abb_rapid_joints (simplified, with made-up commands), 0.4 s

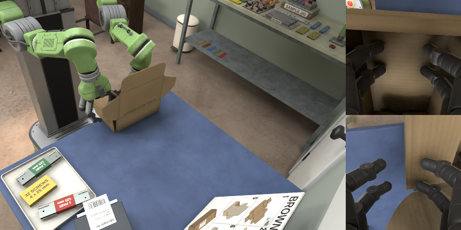R joints -7 -15 72 58 57 -134 -28, 524 -112 81, 15 14 -98, 4 99 15, 45, tips 18 -30 145, 18 31 144, -18 26 144, -18 -26 144. L joints -19 -4 62 47 49 -133 -112, 508 51 18, 0 0 -100, 100 0 0, 52, tips 19 34 146, 18 -34 147, -18 -34 147, -18 34 147. Torso joints 716. Base. Camera 1033 -434 700, -41 58 -71, 71 69 16
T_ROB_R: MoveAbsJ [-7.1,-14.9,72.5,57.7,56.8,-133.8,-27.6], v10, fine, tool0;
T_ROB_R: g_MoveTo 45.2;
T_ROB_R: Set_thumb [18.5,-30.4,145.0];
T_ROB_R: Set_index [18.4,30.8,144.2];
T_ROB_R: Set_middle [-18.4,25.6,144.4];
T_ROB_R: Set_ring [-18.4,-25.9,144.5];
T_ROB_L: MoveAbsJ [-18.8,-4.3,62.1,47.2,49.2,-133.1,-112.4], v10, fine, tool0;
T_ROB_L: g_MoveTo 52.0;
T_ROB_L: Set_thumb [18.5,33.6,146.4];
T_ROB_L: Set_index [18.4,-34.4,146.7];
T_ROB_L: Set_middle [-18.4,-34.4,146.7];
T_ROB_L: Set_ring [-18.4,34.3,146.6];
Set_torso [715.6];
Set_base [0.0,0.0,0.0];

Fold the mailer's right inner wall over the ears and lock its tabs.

T_ROB_R: MoveAbsJ [-6.6,-14.7,71.4,57.8,58.0,-131.6,-28.6], v20, fine, tool0;
T_ROB_R: g_MoveTo 50.1;
T_ROB_R: Set_thumb [18.5,-27.9,146.6];
T_ROB_R: Set_index [18.4,34.4,148.8];
T_ROB_R: Set_middle [-18.4,27.1,146.8];
T_ROB_R: Set_ring [-18.4,-27.1,147.0];
T_ROB_L: MoveAbsJ [-18.8,-4.0,60.9,47.0,48.5,-132.2,-112.8], v20, fine, tool0;
T_ROB_L: g_MoveTo 56.1;
T_ROB_L: Set_thumb [18.5,34.3,146.1];
T_ROB_L: Set_index [18.4,-37.4,146.7];
T_ROB_L: Set_middle [-18.4,-34.0,147.3];
T_ROB_L: Set_ring [-18.4,45.8,148.2];
Set_torso [714.8];
Set_base [0.0,0.1,0.0];
